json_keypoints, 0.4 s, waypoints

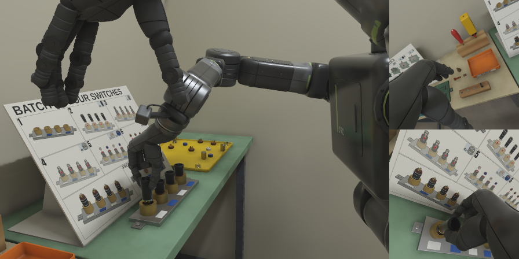R 519 51 83, 0 0 -100, 89 -46 0, 10, tips 15 30 124, 15 65 125, 7 44 63, -10 43 56, -22 42 51. L 439 371 311, 0 0 -100, -100 0 0, 96, tips 15 12 123, 21 -106 124, 4 -106 125, -13 -107 122, -28 -104 102. Base. Camera 325 672 343, 13 -97 -22, -99 -13 -2
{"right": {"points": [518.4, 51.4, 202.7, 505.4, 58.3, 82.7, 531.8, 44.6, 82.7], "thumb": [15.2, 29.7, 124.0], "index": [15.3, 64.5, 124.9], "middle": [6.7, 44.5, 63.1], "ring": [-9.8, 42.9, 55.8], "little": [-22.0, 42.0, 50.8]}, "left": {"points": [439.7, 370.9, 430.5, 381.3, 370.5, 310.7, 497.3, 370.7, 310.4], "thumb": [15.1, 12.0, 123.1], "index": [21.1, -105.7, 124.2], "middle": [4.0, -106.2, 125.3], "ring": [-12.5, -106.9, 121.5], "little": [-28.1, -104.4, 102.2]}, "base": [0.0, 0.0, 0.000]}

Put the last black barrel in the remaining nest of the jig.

{"right": {"points": [518.2, 51.8, 192.4, 509.5, 56.6, 72.4, 527.3, 47.4, 72.4], "thumb": [16.6, 45.3, 119.3], "index": [17.6, 49.3, 120.1], "middle": [6.6, 44.1, 63.1], "ring": [-9.9, 43.2, 55.8], "little": [-21.3, 41.1, 51.4]}, "left": {"points": [439.6, 370.5, 430.6, 381.3, 370.3, 310.8, 497.3, 370.4, 310.5]}, "base": [0.2, 0.2, 0.001]}
